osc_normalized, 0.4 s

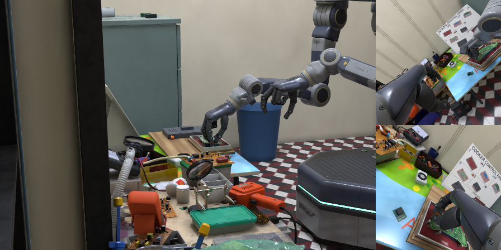R 579 -88 372, 16 0 -99, 99 0 16, 2, tips 16 38 123, 23 53 124, 6 58 125, -10 43 56, -22 42 51. L 430 132 508, 30 -7 -95, -93 20 -31, 57, tips 15 -10 124, 23 -83 125, 6 -83 125, -10 -41 66, -21 -39 59. Base. Camera 1129 1888 903, -22 -95 -23, -97 23 -2

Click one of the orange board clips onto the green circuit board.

[0.000, 0.000, 0.000, 0.000, 0.000, 0.000, 0.80, -0.011, -0.134, 0.047, 0.013, 0.071, 0.023, 0.002, 0.097, 0.035, 0.000, 0.000, 0.000, 0.000, 0.000, 0.000, 0.000, 0.000, 0.000, 0.000, 0.000, 0.000, -0.20, 0.000, 0.000, 0.000, 0.000, 0.000, 0.000, 0.000, 0.000, 0.000, 0.000, 0.000, 0.000, 0.000, 0.000, 0.000, 0.000, 0.000, 0.000]
